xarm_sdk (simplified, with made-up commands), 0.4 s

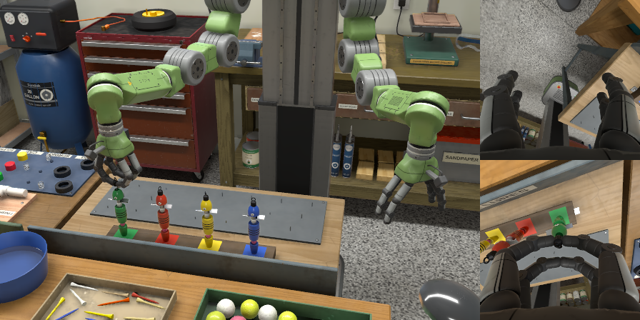R 599 -361 179, 0 0 -100, -26 -97 0, 7, tips 19 -13 131, 18 9 130, -18 6 129, -18 -6 129. L 538 365 162, 0 1 -100, 53 -85 -1, 126, tips 18 74 147, 18 -74 147, -18 -74 147, -18 74 147. Base. Camera 1589 222 871, -84 -22 -50, -24 97 -2
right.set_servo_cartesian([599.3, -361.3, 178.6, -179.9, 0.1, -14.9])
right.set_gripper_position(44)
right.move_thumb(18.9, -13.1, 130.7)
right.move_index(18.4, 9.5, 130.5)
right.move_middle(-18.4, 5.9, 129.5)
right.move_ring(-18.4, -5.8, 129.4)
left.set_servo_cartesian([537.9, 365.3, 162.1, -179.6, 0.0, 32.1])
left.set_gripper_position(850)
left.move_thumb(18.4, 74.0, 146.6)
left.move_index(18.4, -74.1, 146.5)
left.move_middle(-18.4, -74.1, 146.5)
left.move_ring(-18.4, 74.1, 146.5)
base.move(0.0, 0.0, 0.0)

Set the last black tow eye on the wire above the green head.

right.set_servo_cartesian([601.0, -361.0, 167.1, -180.0, 0.2, -19.7])
right.set_gripper_position(0)
right.move_thumb(18.0, -4.0, 125.7)
right.move_index(18.4, -4.7, 122.4)
right.move_middle(-18.4, -5.1, 122.5)
right.move_ring(-18.4, 4.6, 123.3)
base.move(0.0, -0.1, 0.0)
